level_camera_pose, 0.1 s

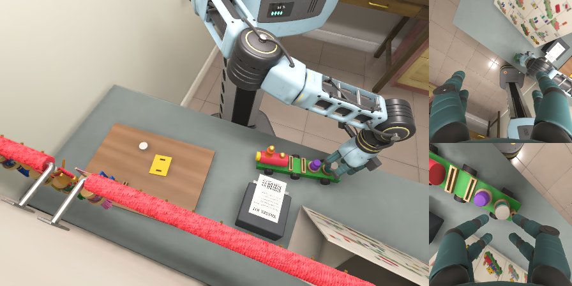R 370 593 272, 1 100 -2, 94 0 33, 37, tips 18 -26 131, 19 27 131, -19 23 130, -19 -22 130. L 524 202 286, 0 100 0, -97 0 -24, 112, tips 19 66 131, 19 -66 131, -19 -66 131, -19 66 131. Base. Camera 1463, 2 86 51, 100 -3 0
R592648318501600498594500533037t500500500i500500500m500500500r500500500 L631550321500600500403500476112t500500500i500500500m500500500r500500500 B500500500

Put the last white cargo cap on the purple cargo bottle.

R579642316501600498597500523036t500501500i500499500m500502500r500498500
